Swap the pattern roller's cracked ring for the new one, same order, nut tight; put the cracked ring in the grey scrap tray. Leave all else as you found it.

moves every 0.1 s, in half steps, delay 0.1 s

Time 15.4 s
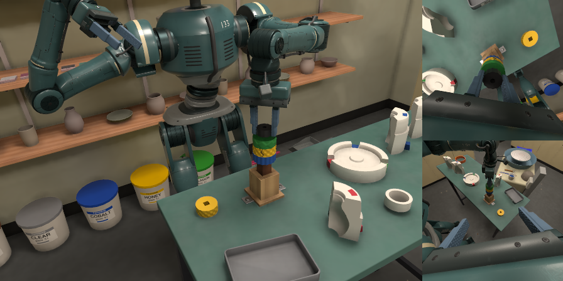C530 R448542448572563470481476405110e376575464 L529597423500600500405500530037e571553483

L500500500500388500500
L500500500500388500500
L502500500500386500500
L502500500500386500500e502506500
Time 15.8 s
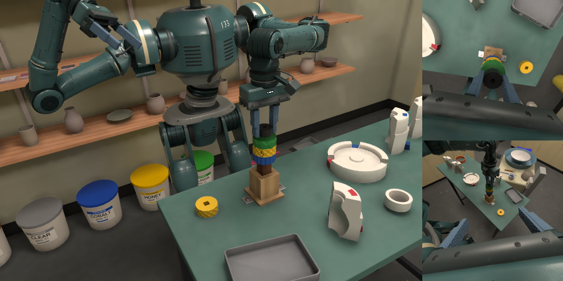C530 R448542448572563470481476405110e376575464 L529597423500600500407500462037e571553484

L502500500500386500500
L502500500500386500500
L502500500500386500500
L500500500500386500500
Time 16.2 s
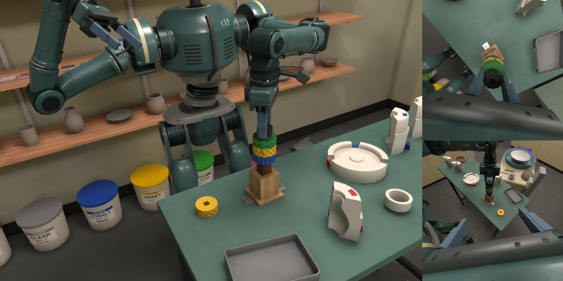C530 R448542448572563470481476405110e377576464 L529597423500600500465500406037e572554483

L500500500500386500500
L500500500500388500500
L502500500500386500500
L502500498500386500500
